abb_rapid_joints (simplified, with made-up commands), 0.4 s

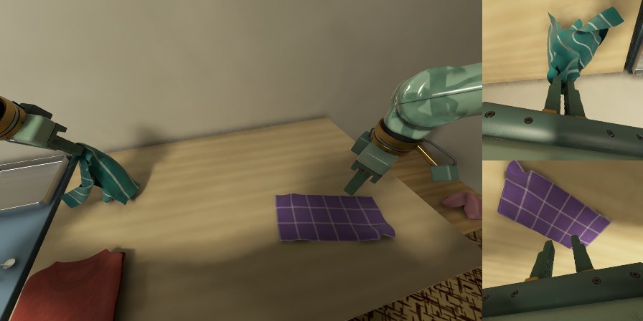R joints -29 140 30 114 134 -58 18, 493 -246 942, 10 10 -99, -69 72 0, 28. L joints 65 69 -35 111 106 -101 50, 553 375 991, 50 -13 -86, 24 97 -1, 7. Torso joints 240. Base. Head 0 42. Camera 193 0 1281, 74 0 -67, 0 -100 0
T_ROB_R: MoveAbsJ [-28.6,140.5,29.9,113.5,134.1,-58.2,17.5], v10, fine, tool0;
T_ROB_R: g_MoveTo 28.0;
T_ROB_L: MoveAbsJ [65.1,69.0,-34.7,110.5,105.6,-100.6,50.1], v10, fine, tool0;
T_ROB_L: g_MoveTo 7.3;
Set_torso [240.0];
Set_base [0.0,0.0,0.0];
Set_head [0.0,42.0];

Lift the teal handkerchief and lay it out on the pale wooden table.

T_ROB_L: MoveAbsJ [74.0,62.8,-35.7,110.0,104.1,-105.1,56.6], v200, fine, tool0;
T_ROB_L: g_MoveTo 4.5;
Set_base [0.3,-0.2,0.0];
